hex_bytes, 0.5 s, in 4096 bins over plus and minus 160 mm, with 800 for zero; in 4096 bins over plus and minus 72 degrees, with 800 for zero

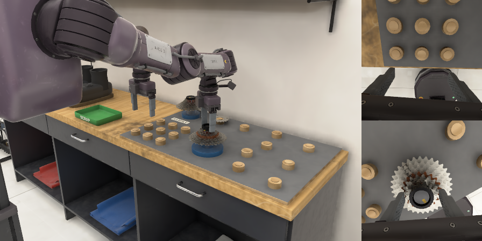R 93 461 1155, 0 100 0, 32 0 -95, 63. L -155 435 1262, 0 100 0, 70 1 -72, 99. Base. Camera 1355, -1 36 93, 100 2 0

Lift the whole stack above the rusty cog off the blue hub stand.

8067FD8067FD7FD7FF30580080080080080080019A800800800
